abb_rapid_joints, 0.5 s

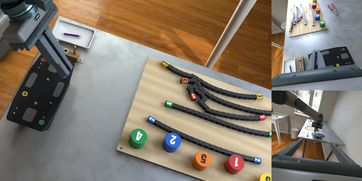R joints 26 22 -16 135 -133 73 -4, 597 -65 243, 65 70 -30, 75 -65 12, 128. L joints 91 10 -121 38 -101 67 89, 903 296 85, 36 45 -82, 78 -63 0, 7. Torso joints 688. Camera 1411 152 839, -45 32 -83, 31 93 19
T_ROB_R: MoveAbsJ [26.1,22.2,-16.2,135.2,-133.4,72.6,-4.2], vmax, fine, tool0;
T_ROB_R: g_MoveTo 128.0;
T_ROB_L: MoveAbsJ [90.7,10.0,-121.1,38.4,-101.5,66.7,88.8], vmax, fine, tool0;
T_ROB_L: g_MoveTo 7.0;
Set_torso [688.5];

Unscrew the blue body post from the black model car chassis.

T_ROB_R: MoveAbsJ [26.1,22.2,-16.2,135.1,-133.4,72.6,-4.2], vmax, fine, tool0;
T_ROB_L: MoveAbsJ [94.3,19.8,-121.4,55.8,-106.1,55.3,79.1], vmax, fine, tool0;
T_ROB_L: g_MoveTo 14.6;
